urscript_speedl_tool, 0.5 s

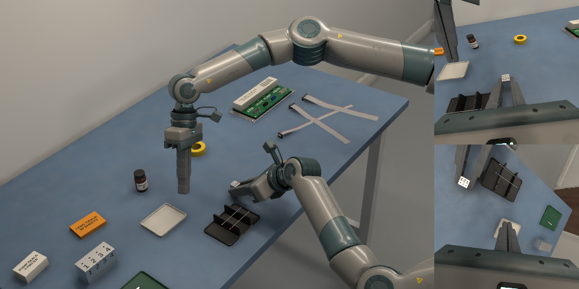R -146 946 1090, -7 91 -40, -36 -40 -84, 1. L -10 1008 1147, -60 62 51, 65 0 76, 20. Camera 1030, -4 60 80, 100 6 0

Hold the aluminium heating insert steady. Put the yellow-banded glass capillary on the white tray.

speedl(in_tool([-0.033, 0.019, 0.049, 0.31, -0.18, -0.63]), a=5) # right
rq_move(245) # right
speedl(in_tool([0.000, 0.000, 0.000, 0.00, 0.00, 0.00]), a=5) # left
rq_move(224) # left
